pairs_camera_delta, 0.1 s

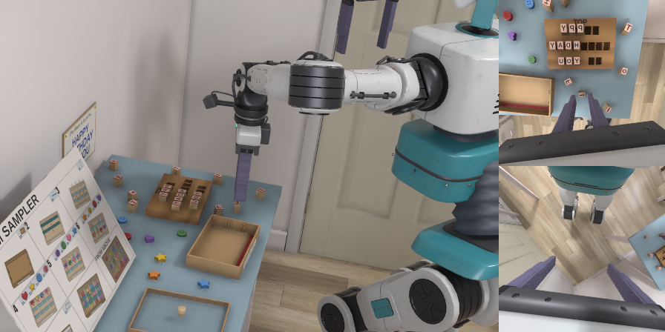R 275 -295 1804, -12 88 45, -80 18 -57, 128. L -19 54 1585, -12 89 45, -1 -45 89, 29. Base. Camera 817, 12 -88 -45

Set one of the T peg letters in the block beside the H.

R: position x=+0 y=+0 z=+0 | L: position x=-1 y=+5 z=+3 rotation rx=+0.1 ry=-0.2 rz=-0.1 | base forward=+0 left=+0 turn_left=+0.0
